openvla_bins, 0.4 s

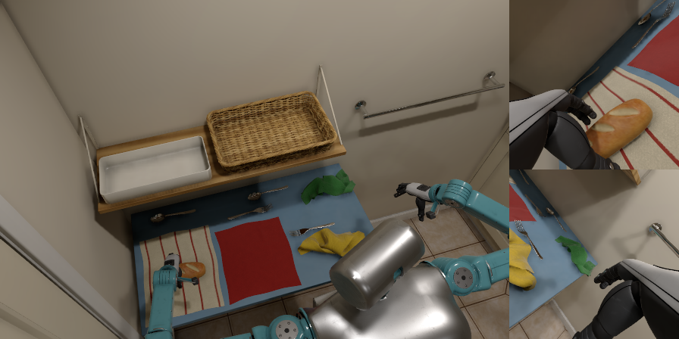R 544 128 1350, 3 62 79, -50 -67 55, 96, tips 15 -12 123, 21 106 124, 4 106 125. L -276 377 1384, 3 61 79, 24 76 -60, 75, tips 16 -2 125, 21 -93 126, 4 -91 125. Base. Camera 1386, -3 -61 -79

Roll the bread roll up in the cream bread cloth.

128 128 128 128 128 128 255 128 128 128 128 128 128 128 128 128 137 157 104 128 128 128 138 128 120 128 128 136 128 128 134 128 128 128 128
